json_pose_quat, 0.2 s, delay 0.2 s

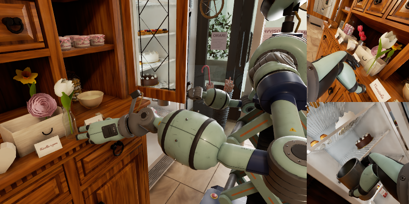R 643 -82 852, 71 64 -30, 67 -74 -1, 71, tips 15 5 124, 20 90 125, 4 91 125, -13 92 122. L 498 582 986, 84 -32 -44, -36 -93 -1, 58, tips 15 -10 125, 24 -83 125, 6 -83 125, -10 -40 66. Camera 22 911 1296, 54 -75 -38, -82 -57 -3
{"right": {"position": [0.643, -0.082, 0.852], "rotation": [0.214, -0.753, -0.287, -0.552], "gripper": 0.071, "thumb": [0.015, 0.005, 0.124], "index": [0.020, 0.090, 0.125], "middle": [0.004, 0.091, 0.125], "ring": [-0.013, 0.092, 0.122]}, "left": {"position": [0.498, 0.582, 0.986], "rotation": [0.092, 0.834, -0.159, 0.520], "gripper": 0.058, "thumb": [0.015, -0.010, 0.125], "index": [0.024, -0.083, 0.125], "middle": [0.006, -0.083, 0.125], "ring": [-0.010, -0.040, 0.066]}}

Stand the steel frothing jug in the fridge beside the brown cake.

{"right": {"position": [0.685, -0.122, 0.891], "rotation": [0.173, -0.773, -0.228, -0.566], "gripper": 0.057, "thumb": [0.016, 0.035, 0.121], "index": [0.020, 0.072, 0.125], "middle": [0.004, 0.083, 0.125], "ring": [-0.013, 0.088, 0.122]}, "left": {"position": [0.533, 0.617, 1.032], "rotation": [0.080, 0.835, -0.138, 0.527], "gripper": 0.057, "ring": [-0.010, -0.039, 0.066]}}
